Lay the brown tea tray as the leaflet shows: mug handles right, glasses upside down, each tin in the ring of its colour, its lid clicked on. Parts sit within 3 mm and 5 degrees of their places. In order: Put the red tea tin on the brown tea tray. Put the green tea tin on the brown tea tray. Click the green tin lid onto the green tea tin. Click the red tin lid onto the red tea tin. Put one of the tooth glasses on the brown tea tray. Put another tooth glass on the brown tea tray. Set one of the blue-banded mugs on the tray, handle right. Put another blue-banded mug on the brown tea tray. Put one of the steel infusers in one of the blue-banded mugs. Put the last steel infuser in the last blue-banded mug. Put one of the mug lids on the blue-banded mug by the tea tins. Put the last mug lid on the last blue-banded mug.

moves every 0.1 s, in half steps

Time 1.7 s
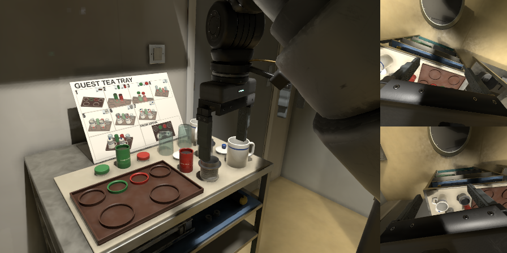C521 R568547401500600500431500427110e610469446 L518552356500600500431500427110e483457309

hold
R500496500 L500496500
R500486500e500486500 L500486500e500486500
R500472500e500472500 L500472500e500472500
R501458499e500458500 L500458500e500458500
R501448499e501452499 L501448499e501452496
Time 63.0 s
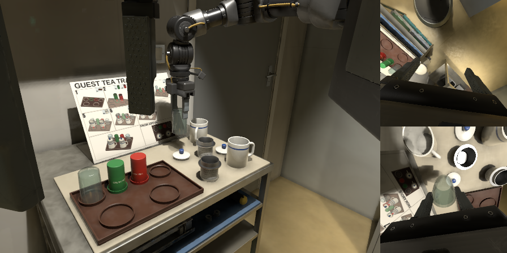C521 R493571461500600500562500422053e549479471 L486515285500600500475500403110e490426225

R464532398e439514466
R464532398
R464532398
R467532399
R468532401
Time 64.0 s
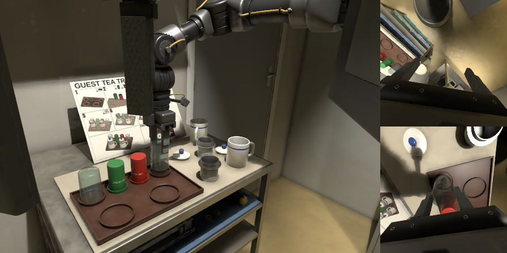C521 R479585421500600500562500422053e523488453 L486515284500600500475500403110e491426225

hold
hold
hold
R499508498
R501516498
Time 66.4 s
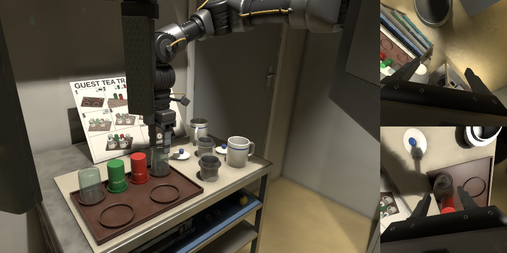C521 R479583421499600500563500422066e524487453 L486515284500600500475500403110e491426225

R515486529
R528498556
R539502580499498498500e550492545
R550500600e565486553
R551500606
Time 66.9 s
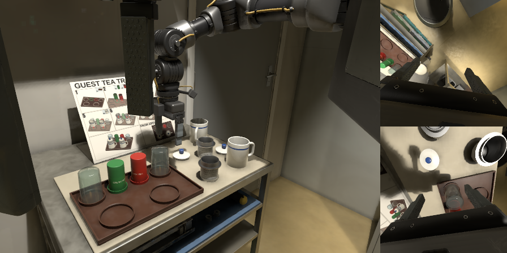C521 R487581436500600500563500422098e534485462 L486515285500600500475500403110e491426225

R554498607
R554500607
R553500605
R551500604
R552500607e565494528
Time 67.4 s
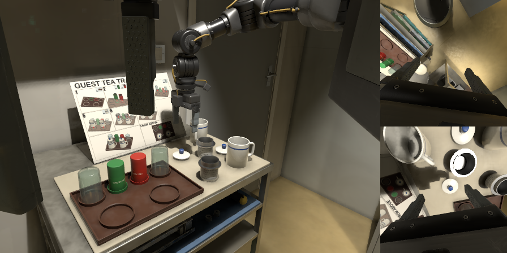C521 R500581462500600499563499422098e553484473 L486515284500600500475500403110e491426225

R551500606e558494524
R552500601e552492520
R548498594e545498516
R537500572
R523500547
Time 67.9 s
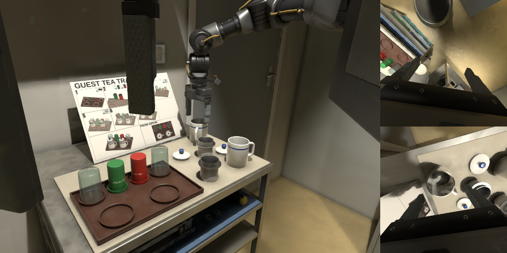C521 R512581485500600499563499423098e565483478 L486515285500600500475500403110e491426225

R511500522502498499500
hold
hold
hold
hold
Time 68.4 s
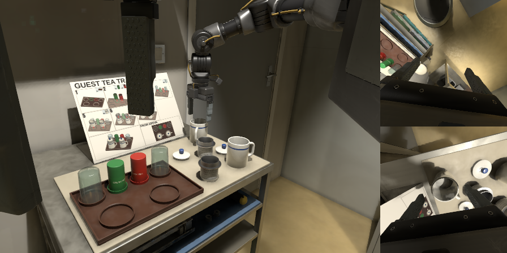C521 R513581488500600500564500423098e566483478 L486515284500600500475500403110e491426225

R499516496
R500534494
R500546494
R501544498500500500484
R499534498
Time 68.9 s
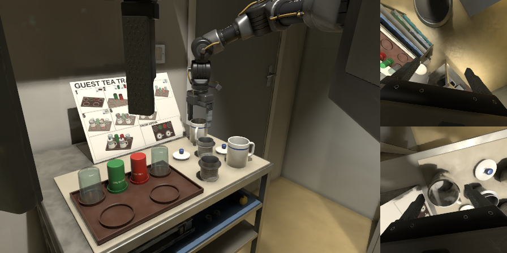C521 R513589487501600500564500423098e564487477 L486515285500600500475500403110e491426225

R500522500
R500510500
hold
hold
R499498498501500502479
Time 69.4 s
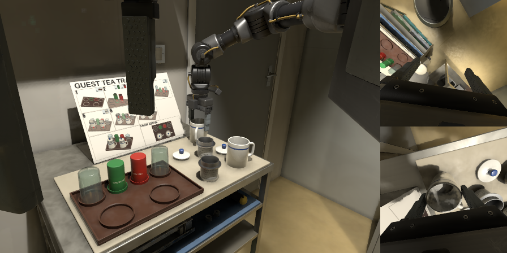C521 R513592487500600500564500423082e563489477 L486515285500600500475500403110e491426225

hold
hold
hold
hold
hold
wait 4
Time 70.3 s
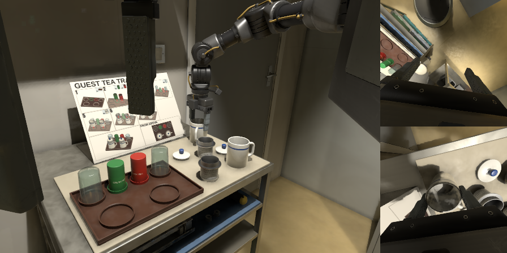C521 R513592487500600500564500423073e563489477 L486515285500600500475500403110e491426225

R500482500
R499462498
R499432496
R496408489500494500500e514452504 Le500500500
R486396469500482500500
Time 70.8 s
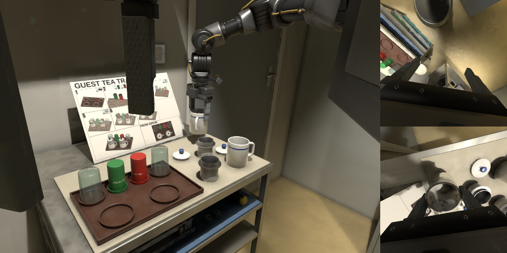C521 R512578486499600500566501425073e567483478 L486515285500600500475500403110e491426225

R474402443499466498500
R462430418499450498500
R452458400499438498500
R448482391500434500500
R449492388500434500500e434484474
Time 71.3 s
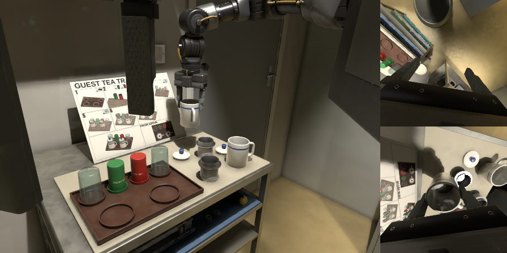C521 R502565464500600500592500462073e559475475 L486515285500600500475500403110e491426225

R451498389500432500500e425484467
R451498389500432500500e421486461
R449498390498432501500e422488457
R449498390498434501500
R450498392500434500500
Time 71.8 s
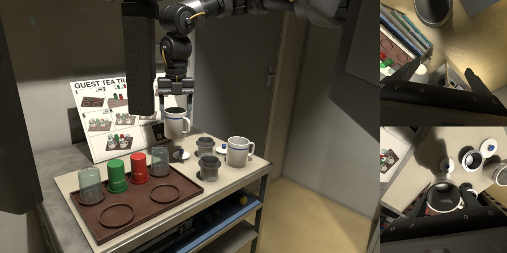C521 R490566437500600500598500519073e540472466 L486515285500600500475500403110e491426225

R450496392500434500500
R449496390500432500500
R449498390500434500500
R451498389500434500500e426492422
R449498390498434501500e430488417
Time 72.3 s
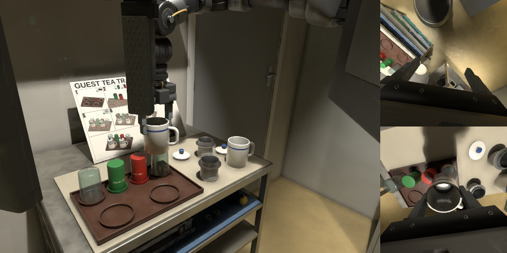C521 R477566410500600500572499569073e520471449 L486515285500600500475500403110e491426225

R450498392498434501500e436490413
R450498392500434500500e437494404
R452498391500434500500e442496399
R452500391500434500500e450494398
R453516395499436502500e453510393
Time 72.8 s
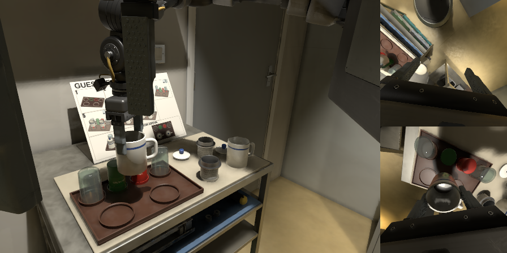C521 R465566384501600500523500597073e505469425 L486515285500600500475500403110e491426225

R456536405501442502500e459522395
R467566428500456500500
R478582455500470500500
R490574480
R497550497499496502500
